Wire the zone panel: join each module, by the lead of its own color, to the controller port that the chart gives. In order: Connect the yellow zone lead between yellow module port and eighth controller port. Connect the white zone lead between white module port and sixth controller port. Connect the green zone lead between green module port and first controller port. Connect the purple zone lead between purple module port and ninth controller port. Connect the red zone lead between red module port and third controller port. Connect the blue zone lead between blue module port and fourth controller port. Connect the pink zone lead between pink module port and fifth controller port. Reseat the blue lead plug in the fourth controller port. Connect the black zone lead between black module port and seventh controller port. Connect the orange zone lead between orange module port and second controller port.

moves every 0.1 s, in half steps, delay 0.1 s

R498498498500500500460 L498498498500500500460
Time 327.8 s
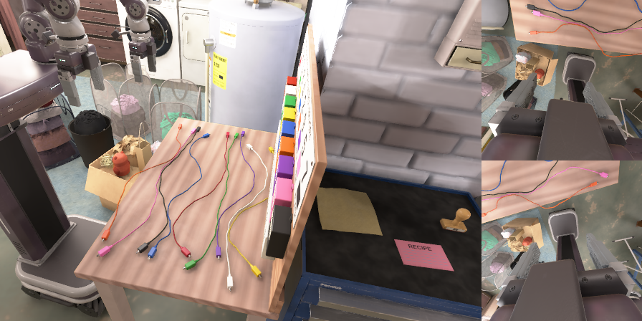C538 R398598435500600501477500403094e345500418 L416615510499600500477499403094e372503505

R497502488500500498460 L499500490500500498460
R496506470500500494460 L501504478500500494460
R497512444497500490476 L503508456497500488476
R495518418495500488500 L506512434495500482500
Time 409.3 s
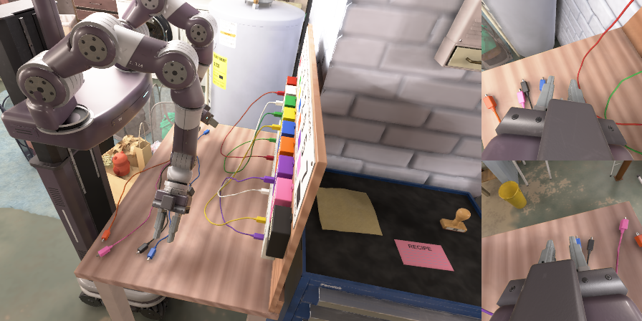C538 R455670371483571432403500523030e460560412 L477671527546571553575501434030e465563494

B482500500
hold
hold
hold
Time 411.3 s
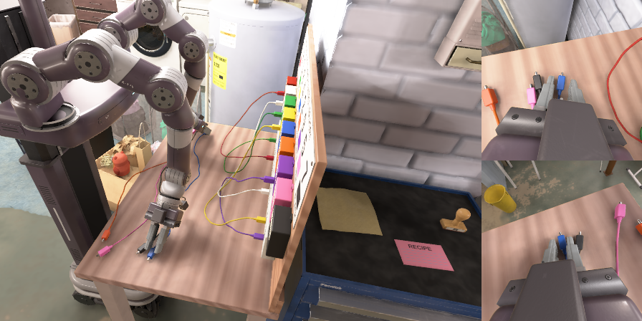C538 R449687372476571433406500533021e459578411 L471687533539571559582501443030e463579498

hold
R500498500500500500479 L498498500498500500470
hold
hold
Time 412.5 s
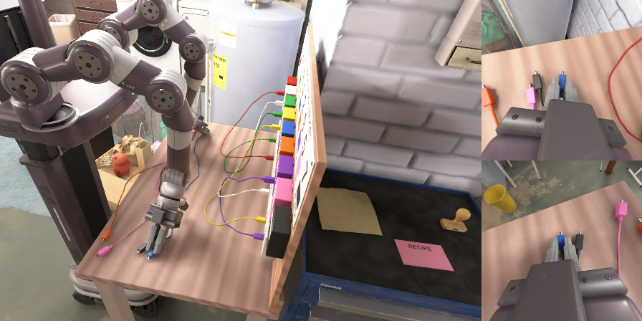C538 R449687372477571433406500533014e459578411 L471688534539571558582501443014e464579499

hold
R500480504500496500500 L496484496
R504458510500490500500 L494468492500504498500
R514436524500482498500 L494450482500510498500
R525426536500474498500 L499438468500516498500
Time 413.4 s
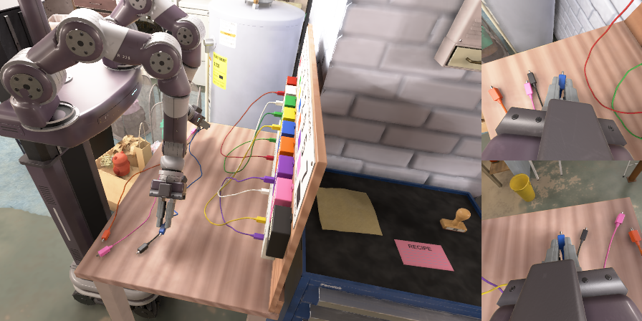C538 R459667385500571429400503503014e454557426 L474672521553571547569497428014e460564489

R551456553500464494500 L529478428494532496500
R551456555500464494500 L529478428492532496500
R551456555502464494500 L527478428492532496500
R551456555502462494500 L527478430492532496500
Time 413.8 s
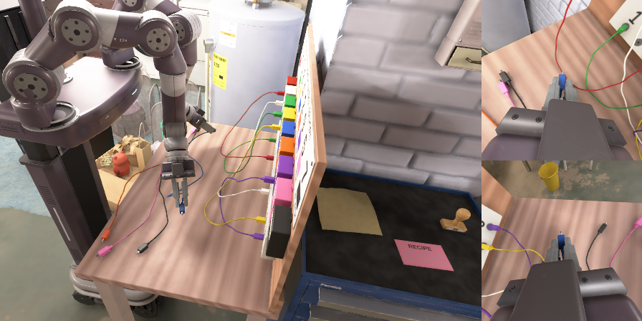C538 R470658397523571433403508475014e448548433 L480668506564571530551491414014e457559482

R551458555502462494500 L525478430492530496500
R549458553502464494500 L523478430492530496500
R547458553504464494500 L523478432492532496500
R545458555504464494500 L523478432490532496500
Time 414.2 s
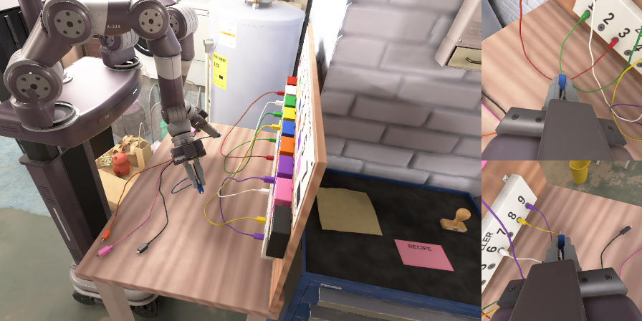C538 R482648409543570444415512450014e443540436 L486663491571570511530485406014e455554480

R543458553504464494500 L521480434490530498500
R541458553506464494500 L521482434490530500500
R541458553506464494500 L531486435490532500500
R541458555506462494500 L545492435490530500500
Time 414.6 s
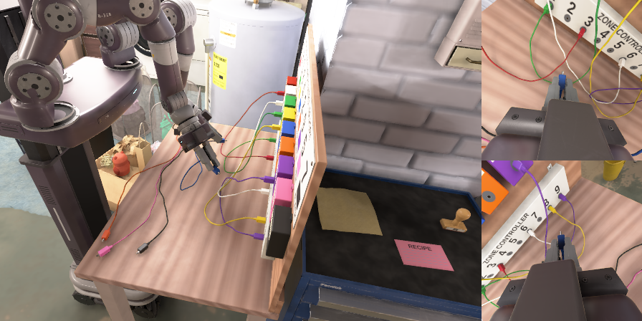C538 R491639421560570460432518429014e439533435 L491660477572569490508478403014e455550480

R541460557508462494500 L559504443492526500500
R541460557508464496500 L571516453496522500500
R547462553508464496500 L579524463498516500500
R557468549506466496500 L579528469498510500500
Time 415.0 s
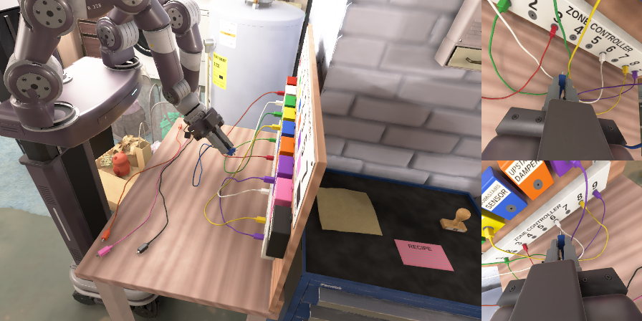C538 R501631433570569482455523414014e436527432 L505662465568568474490474404014e460554482

R569478539506470498500 L576526473500508500500
R578490527504474500500 L572524477500506500500
R576498515502478500500 L566522483500504500500
R574502507502482498500 L560520489
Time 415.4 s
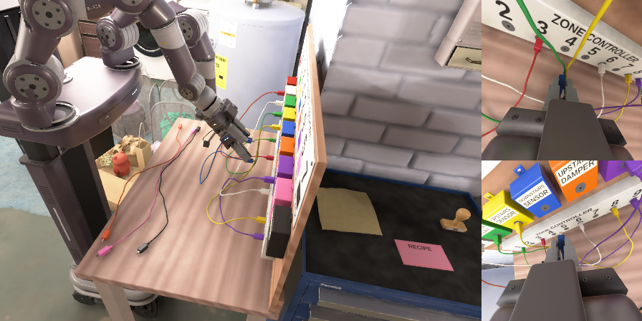C538 R517627441573569500475526407014e441530428 L521668459567568470485473405014e466562482

R562504501502486498500 L548514493500502500500
R546504499500490500500 L534510495
R522502498 L518504496
hold
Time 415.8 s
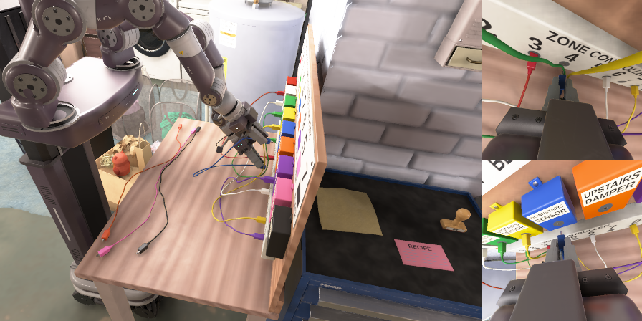C538 R529628442572569507484527405014e446535426 L531672458566569469484473405014e468567483

R498496500 L498496500
hold
hold
hold
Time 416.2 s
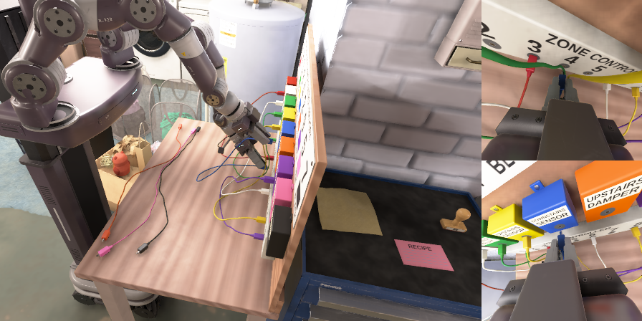C538 R529628442572569507484527405014e446535426 L531671458566569469484473405014e468567483

hold
hold
R500498498 L500498498
R504498498 L504496498
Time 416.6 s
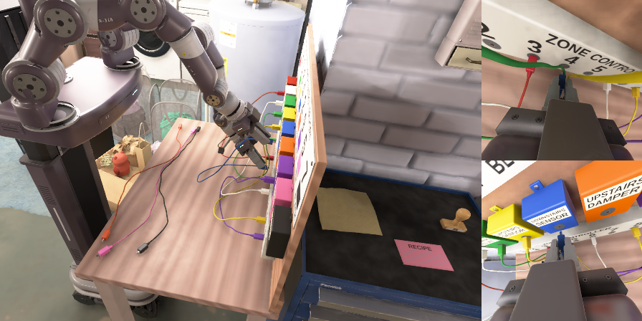C538 R529628442572569507484527405014e446535426 L531672458566569469484473405014e468567483

R506498498 L508496498
R506498498 L510498498
R508498498 L510498498
R510498498 L512498496
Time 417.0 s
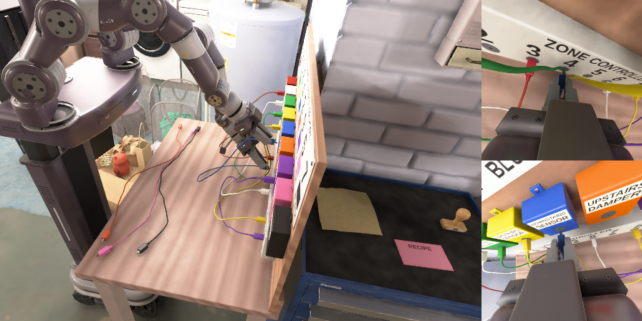C538 R531628442572569507484527405014e447536426 L534671457566569469484473405014e469568483

R510498498 L512498496
R514498496 L516498496
R526498494500500498500 L528498496
R534500493 L538498495
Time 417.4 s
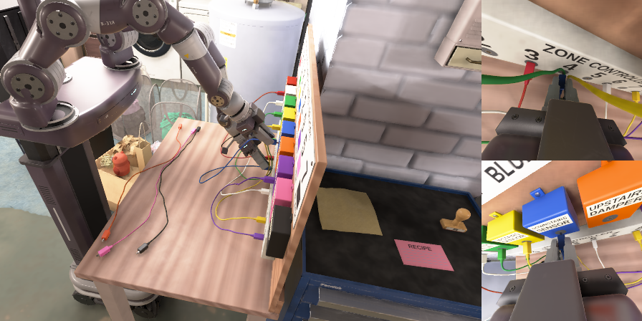C538 R533628442572569507484527405014e449537425 L535671457566569469484473405014e470569483

R532500493 L536498495500498498500
R532500493 L538500495
L538500495
hold
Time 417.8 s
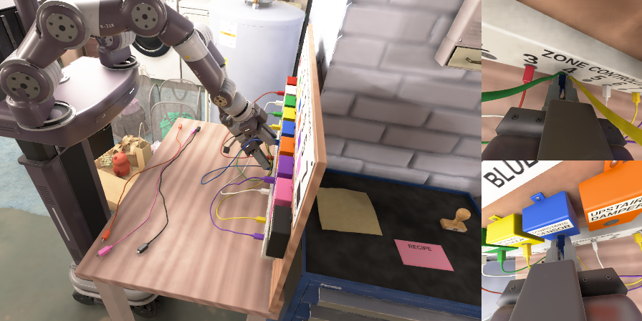C538 R534628441571570508485527405014e450539425 L536671457564570469483473405013e470570483

hold
R538500493 L544500493
R546500491 L550500493
R550500491 L554500491
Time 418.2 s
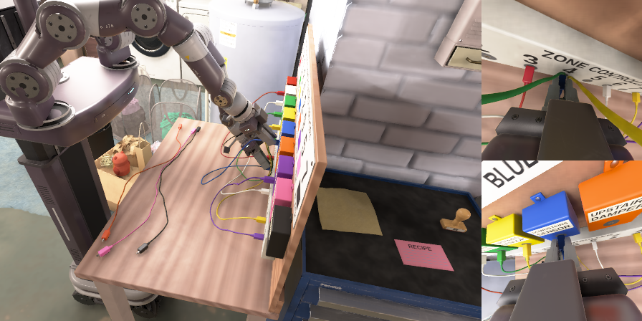C538 R534628441571570508485527405014e451539424 L536671457564571469483473405014e471570483

R554500491 L556500491
hold
R554498489 L546498493
hold
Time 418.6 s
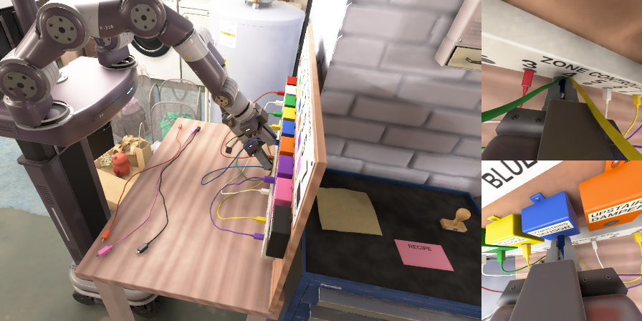C538 R534628442570571509484527405014e451540424 L538671457564570469483473405013e471572483

hold
R532498495 L526498496
R512498498 L508498498
R500498500 L500498500
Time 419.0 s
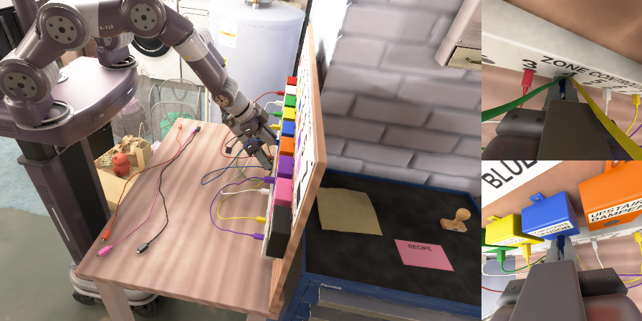C538 R534628441570571508484527405014e450538425 L538672457565570469483473405014e471570483

R496498500 L496498500
R496498500
L498498500
hold
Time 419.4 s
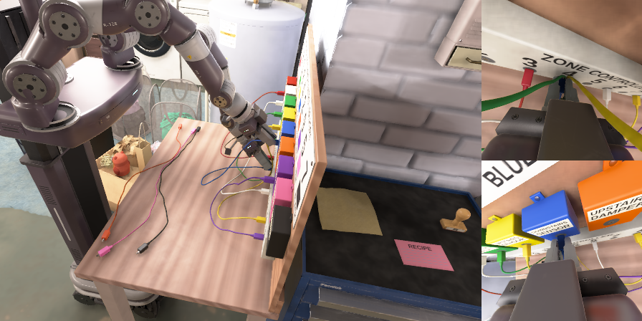C538 R534629441572569507484527405014e449537425 L538672456566569469484473405014e470569483

hold
hold
hold
L494496502
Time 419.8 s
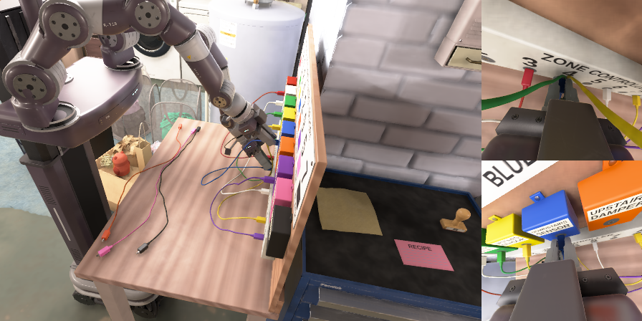C538 R534629441573568507484527405014e448537425 L538672457566568469484473405014e470569483

L492496502
hold
hold
R502496498 L500496500
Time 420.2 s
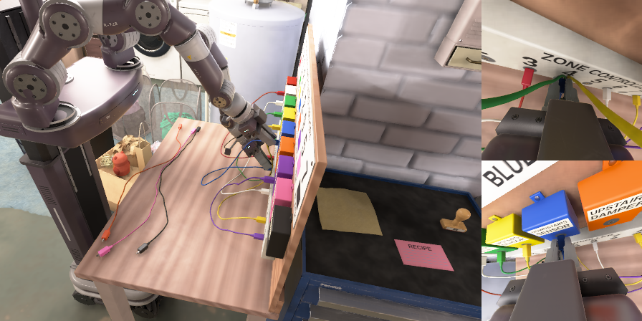C538 R534629441573568507484527405014e448537425 L538672457566569469484473405014e470569483

R510496496 L508496500
R518496496 L518496498
R526498494 L526496496
R536498493 L536496497
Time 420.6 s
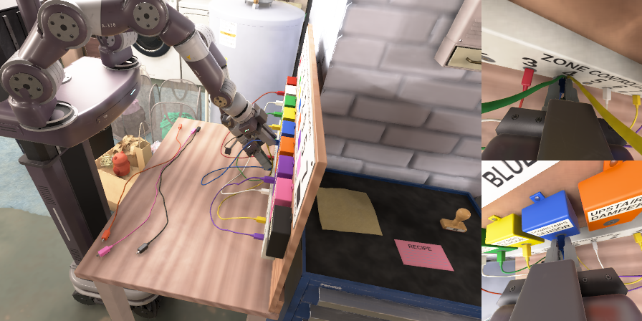C538 R534628441571570508484527405014e450538425 L538671457565570470484473405014e470570483

R542498493 L542496495
R544498493 L542498495
L542498495
hold
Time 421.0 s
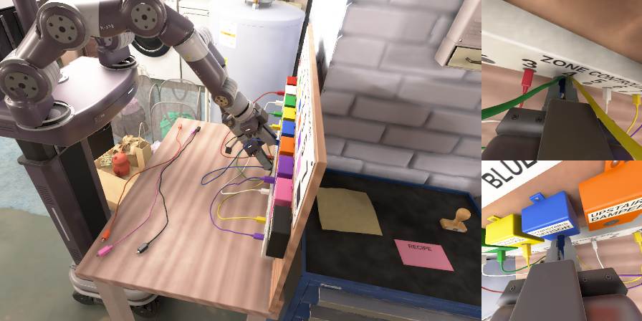C538 R534628441570571508484527405014e451539424 L538671457564570469483473405014e471571483

hold
R526498494 L524498496
R512498498 L510498500
R504498498 L502498500
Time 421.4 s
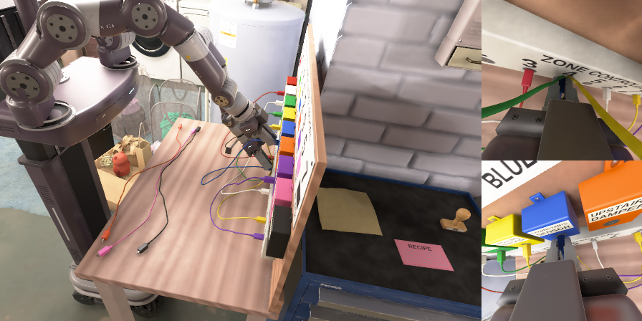C538 R534628441571570508484527405014e449538425 L538672457565569469483473405014e470570483

R500498500 L498496502
L498496500
hold
hold
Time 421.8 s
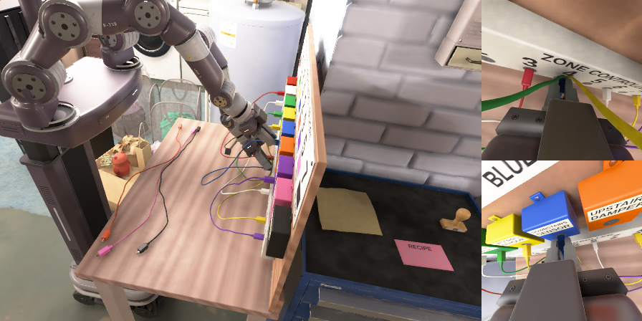C538 R534629441572569507484527405014e449537425 L538672456566569470484473405014e470569482

R496496500500500500500 B500500500
hold
hold
hold
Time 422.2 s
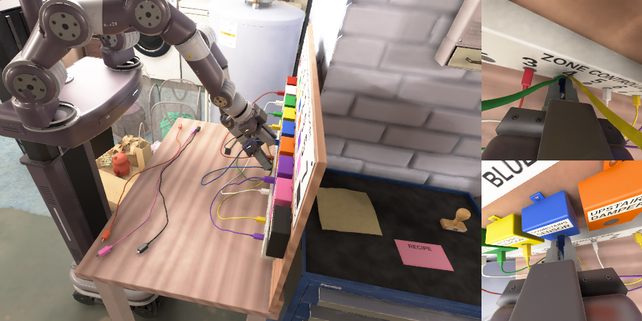C538 R534629441572569507484527405014e448537425 L538672457566569469484473405014e470569482

R496498500500500498517 L498498500500500498517
hold
R496498500500500500500 L498498500
R498498500 L498498500
R494494500 L494494502
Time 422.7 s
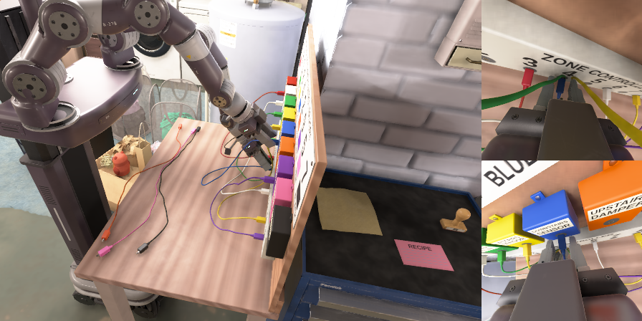C538 R534628442572569507484527405031e448537425 L538671457566568469484473405031e470569483

R480484502500500498500 L482484504500498500500
R460476501500504498500 L464472505
R434472495498512500500 L444460511500498498500
R418476485496522500500 L428460519502496498500
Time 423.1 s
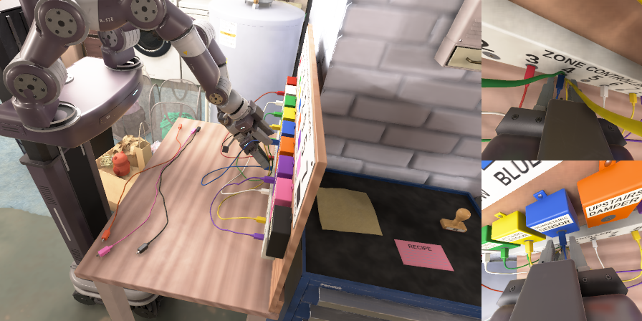C538 R528625442573568506482527405031e443530426 L532667458567568470485473405031e467561483

R420488475496530500500 L418468529502492500500
R425500465496534502500 L413478535504488500500
R427508455494538504500 L413484537504488500500
R429512451492538504500 L411486537504486500500
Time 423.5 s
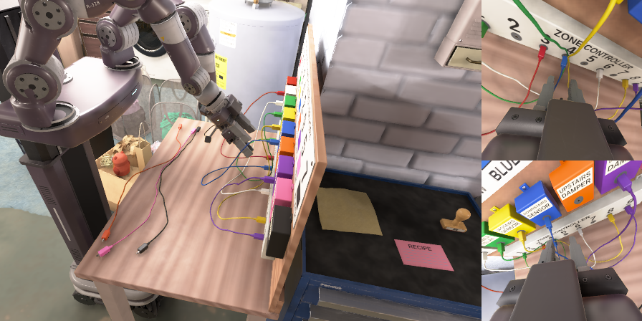C538 R511623436572569488461524411031e437524430 L514661465569569476491476403031e461552483

R433518451492536504500 L409486537504484500500
R435524449494536504500 L415488539506480500500
R439530445494536506500 L427496547508474500500
R441534441494538506500 L443502553508470500500
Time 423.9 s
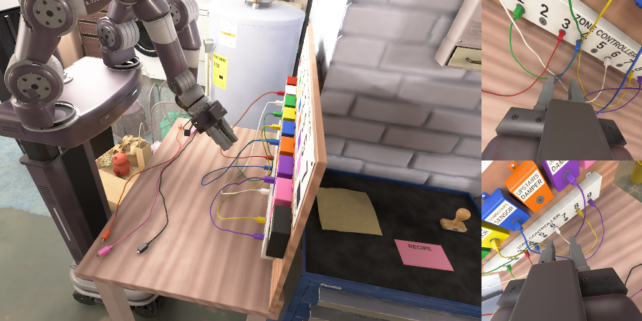C538 R497628425563570466438519424031e436525433 L496658473571569488504479402031e454549479

R443536441494538506500 L461506555508468500500
R443536441494536506500 L473510556510466502500
R443534441494536508500 L477512554510466502500
R441536441494536508500 L475512554508466502500
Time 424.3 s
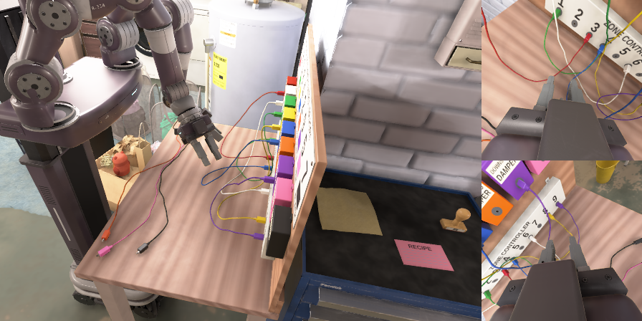C538 R485636412548570448419513442031e440530434 L488659486571570510528486405031e453550476

R441536445496536508500 L477510552508466504500
R441534445496536508500 L477510552508466504500
R439536445496536508500 L477512554508466504500
R437536445498536506500 L475512554508466504500
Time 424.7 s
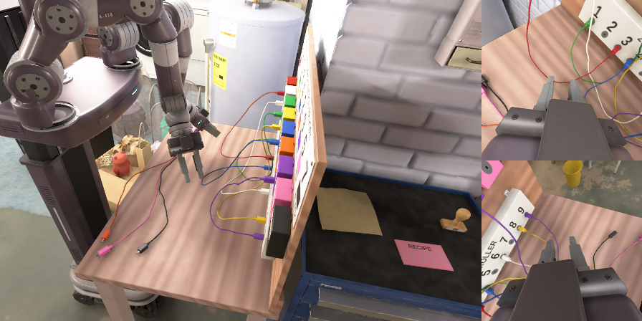C538 R473644400528571435406506466031e445537432 L484662497564571531550492414031e454553475

R431536447498536506500 L473512556506466504500
R423538449498536506500 L469510555506466504500
R417538451500534504500 L465512555506468504500
R413538455500534504500 L461512555504468504500
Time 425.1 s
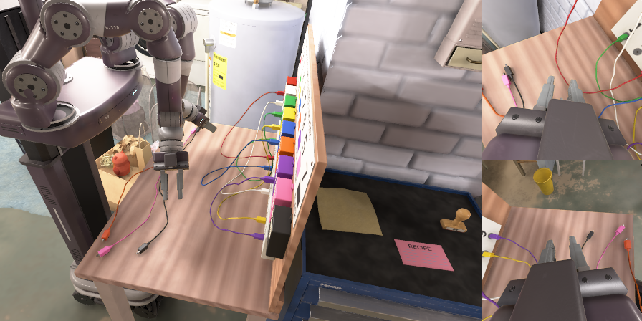C538 R458652388506571430400502493031e449544427 L478665509552571548570497429031e457556477

R407540458500534502500 L455512555502466504500
R405538464500532500500 L453512555502466502500
R403538468502532500500 L447512555502466502500
R405536468502530500500 L443512553500466502500
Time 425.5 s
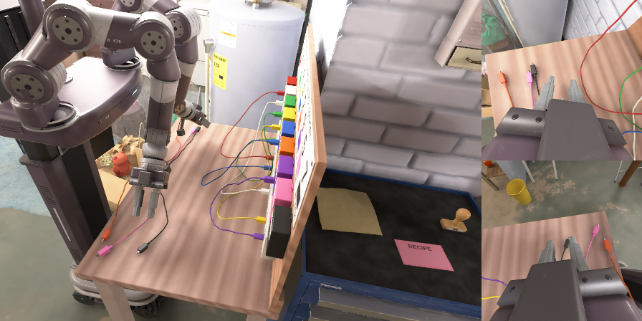C538 R438661379488571430402500518031e452554420 L468668521536571561586500449031e459559482

R406536470500530500500 L443512551500468500500
R416532473500526500500 L449512545502472500500
R436524481500520500500 L463508533502480500500
R458514489500512500500 L476504522500486500500
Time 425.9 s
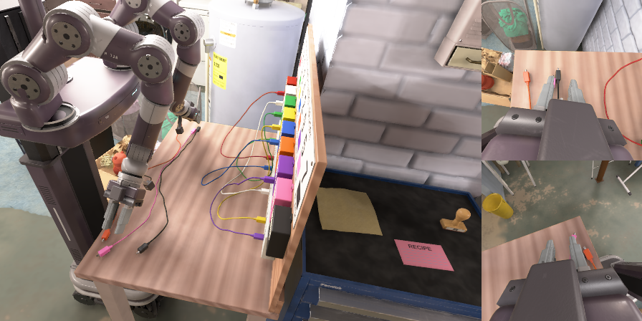C538 R419669373473571435408500538031e452563411 L457671532522571567595501469031e461563489

R480504496500506500500 L486500510
hold
hold
R500500500
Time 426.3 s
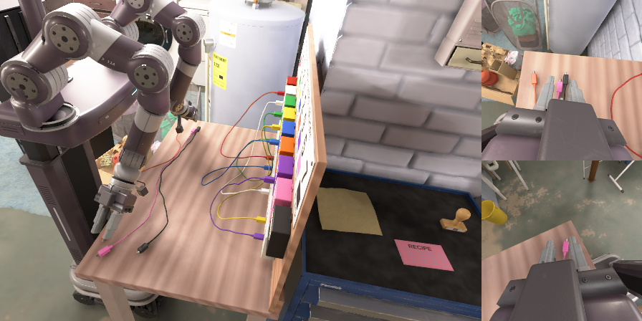C538 R415670372471571436409500542031e452564410 L455671534519571568596501473031e461563490

hold
L500500500
L502500500
L502498500
hold
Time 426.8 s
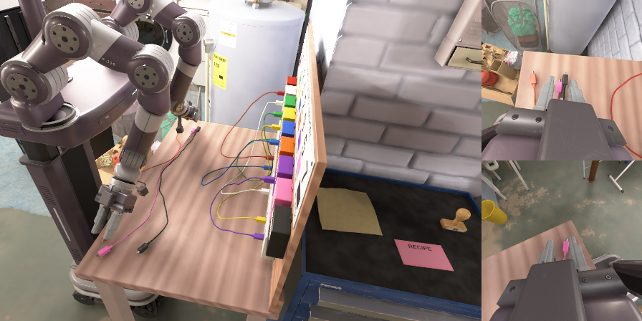C538 R415670372471571436409500542031e452564410 L455671534519571568596501473031e461563490

hold
R496510498 L498512500
R494526498 L498526498500498500500
R492540498 L498538498
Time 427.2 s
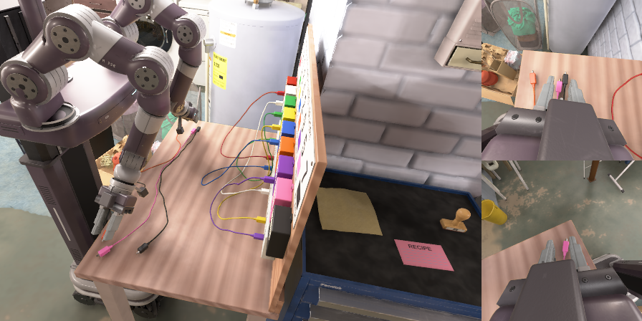C538 R415673371471571436409500542031e452567409 L455674534518571568596501474031e462566490

R492548496 L498546498
R494546498502498500500 L498544498
R496538500 L498536498
R496530500 L496528500
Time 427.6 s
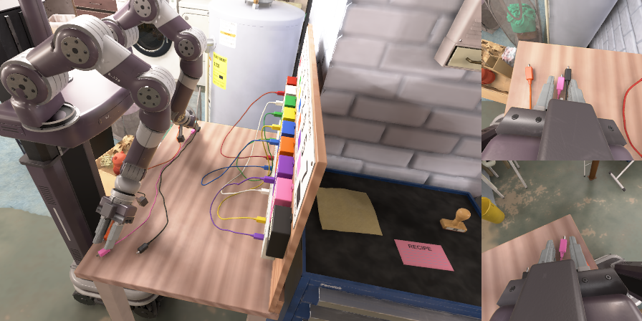C538 R414683371471571436409500541031e452577408 L455683533518570569597501474031e462576490

R498524500 L496522500
R498512500 L498512500
hold
hold
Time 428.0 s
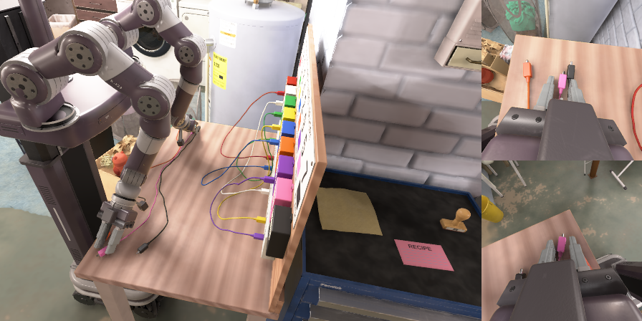C538 R414687371471571436409500541031e451581408 L455687533518571568596501474031e462579490

R500498502500500498470 L500498500500500500470
hold
R498500500
hold
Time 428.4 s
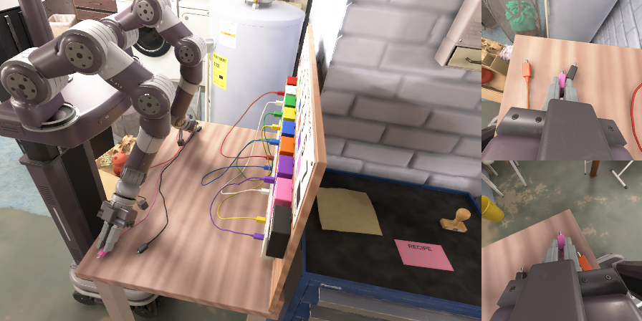C538 R414686371471571436409500541014e451580408 L455687533518571568597501474013e462579490

hold
hold
R500482502500496500500 L496482494500502500500
R506460508500490500500 L496462488500506500500
R522438510500482502500 L502444472500516498500
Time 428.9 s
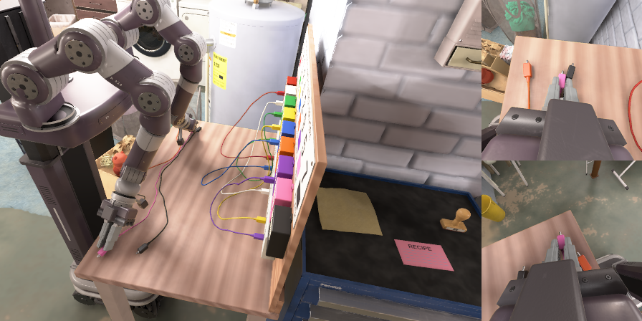C538 R415682372474571435407500538014e451576411 L455683532519571568596501472013e462575488

R542424511500474502500 L511436456500524498500
R568428505498468500500 L523448440500530500500
R588438497498466500500 L533468429500534500500
R596446496498464500500 L539478423500536500500
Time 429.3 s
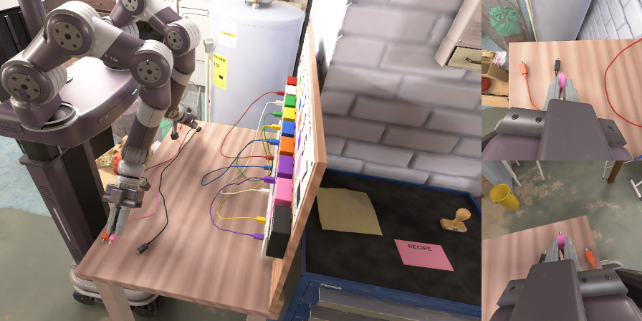C538 R429667373489571431401500516014e451560415 L460672520534571562587500451013e457564476

R598448496498462500500 L541480423500536500500
R600446496498462500500 L539482423500536500500
R596446498500464500500 L539482425500536500500
R592448498500464500500 L539480425500536500500
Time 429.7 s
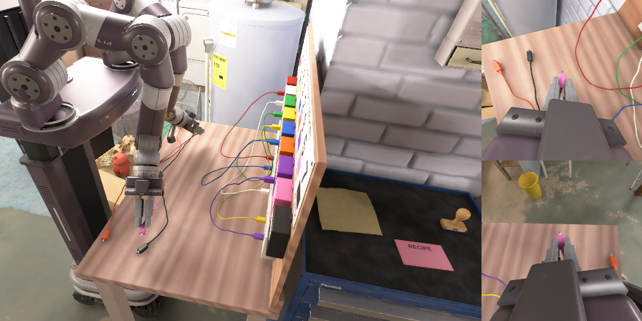C538 R450656373508571430401499488014e450547414 L469668503549571551571501430013e451559465

R586452499498462498500 L537480423500536498500
R578456499498462498500 L533482425500536498500
R570458501500462500500 L533480425498536500500
R562460503500464500500 L531480425498536500500
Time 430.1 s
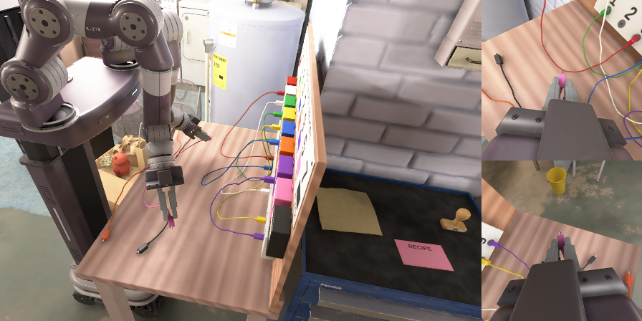C538 R468646372528571435408499460014e447537410 L477664486561571535550501413013e447555460

R556462505500464498500 L531482427500534500500
R552466507500464498500 L529482426500534500500
R548468507500464500500 L527482426500536500500
R548468507500464500500 L527482426500536500500
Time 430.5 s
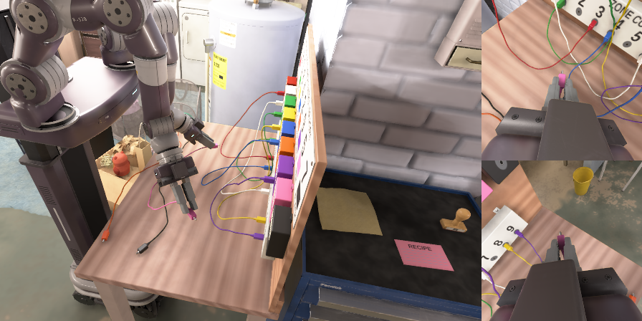C538 R480639373544571445422499437014e443531406 L484661469568571518525501403013e445550458

R548466507500462500500 L531484427498536500500
R548466507500462498500 L545490429498534500500
R546468507502464498500 L561500433500532500500
R548470507502464500500 L577512445500528498500
